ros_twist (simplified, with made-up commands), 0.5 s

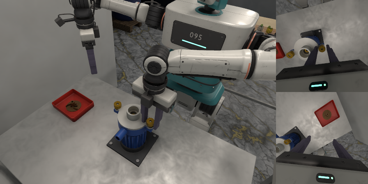R 388 -336 268, 0 0 -100, -62 -79 0, 100. L 452 11 203, 0 0 -100, 2 100 0, 39. Base. Camera 785 188 708, -59 -41 -69, -59 81 2

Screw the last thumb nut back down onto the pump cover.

right_twist: {linear: {x: 0.000, y: 0.000, z: 0.000}, angular: {x: 0.00, y: 0.00, z: 0.00}}
right_gripper: {position: 0.100}
left_twist: {linear: {x: 0.000, y: 0.000, z: 0.000}, angular: {x: 0.00, y: 0.00, z: 2.08}}
left_gripper: {position: 0.039}
cmd_vel: {linear: {x: 0.000, y: 0.000}, angular: {z: 0.000}}
